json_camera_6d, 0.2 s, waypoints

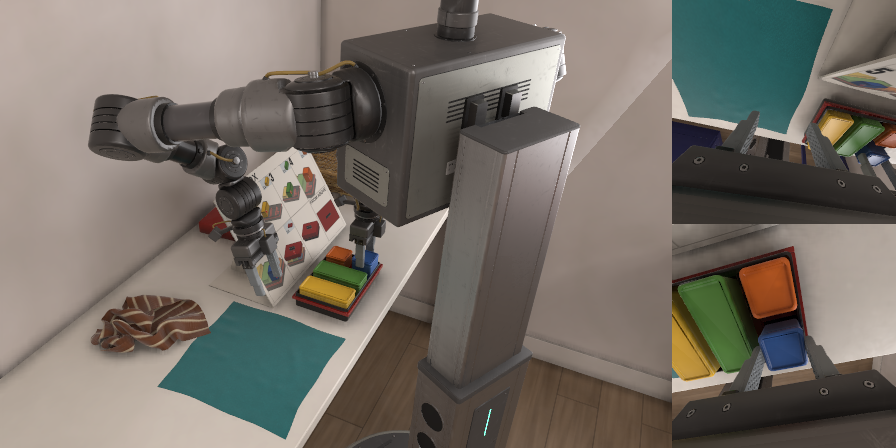R 75 82 1545, -2 84 54, 43 -49 76, 55. L -152 127 1348, 25 88 41, 42 -48 77, 66. Base. Camera 977, 2 -84 -54
{"right": {"position": [0.075, 0.082, 1.545], "rotation": [-0.904, -0.248, 0.349, 0.427, -0.486, 0.763], "gripper": 0.055}, "left": {"position": [-0.152, 0.127, 1.348], "rotation": [-0.873, 0.023, 0.487, 0.418, -0.480, 0.771], "gripper": 0.066}, "base": [0.000, 0.000, 0.000]}

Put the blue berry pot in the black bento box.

{"right": {"position": [0.074, 0.093, 1.552], "rotation": [-0.903, -0.250, 0.349, 0.428, -0.484, 0.763], "gripper": 0.049}, "left": {"position": [-0.152, 0.127, 1.348], "rotation": [-0.873, 0.023, 0.487, 0.418, -0.480, 0.771], "gripper": 0.066}, "base": [0.000, 0.000, 0.000]}
